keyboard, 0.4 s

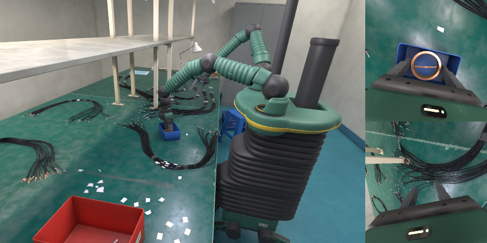R 112 429 1533, -51 86 -4, 81 50 30, 50. L -51 590 1139, 13 99 5, 35 0 -94, 94. Base. Camera 1362, 2 41 91, 100 -6 0

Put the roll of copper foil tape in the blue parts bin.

L> d2 r58 s1
